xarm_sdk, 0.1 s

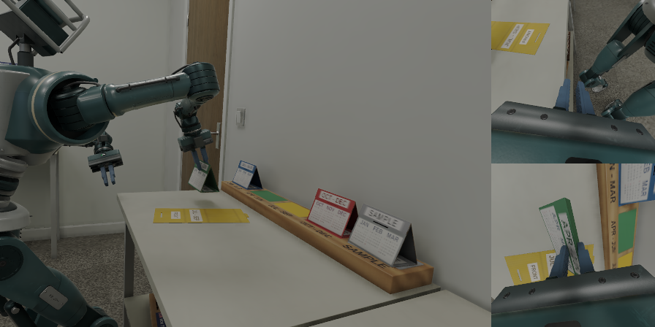R 505 -233 145, 31 -15 -94, 83 -43 34, 18. L 293 15 69, -27 -71 -65, -77 57 -29, 13. Base. Camera -370 -1051 340, 80 58 -15, 59 -80 7
right.set_servo_cartesian([505.1, -233.4, 144.9, 159.8, -0.4, 62.6])
right.set_gripper_position(142)
left.set_servo_cartesian([293.1, 14.7, 68.7, -155.9, -44.3, -143.6])
left.set_gripper_position(98)
base.move(0.0, 0.0, 0.0)

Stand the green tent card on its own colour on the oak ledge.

right.set_servo_cartesian([533.7, -279.3, 149.7, 159.4, -0.5, 62.6])
right.set_gripper_position(111)
left.set_servo_cartesian([272.0, -4.6, 65.4, -149.8, -38.6, -149.9])
base.move(0.1, 0.2, 0.0)
